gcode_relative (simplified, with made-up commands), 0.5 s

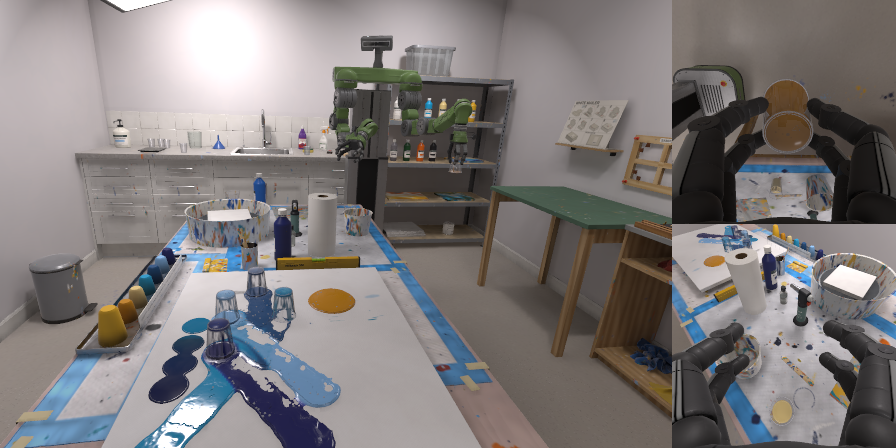R 583 -259 328, 66 -56 -51, -64 -77 0, 77, tips 18 -46 147, 18 46 147, -18 46 147, -18 -46 146. L 587 301 315, 0 0 -100, 100 -1 0, 36, tips 18 29 146, 18 -23 146, -18 -20 146, -18 26 147. Base. Camera 2336 -559 559, -94 14 -31, 14 99 3

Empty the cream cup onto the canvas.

T1 G91 G1 X-44.6 Y45.3 Z-108.2 A0.1 B0.1 C0.5 S77.7
T2 G91 G1 X-0.2 Y-0.2 Z0.1 A0.0 B0.0 C0.0 S20.3
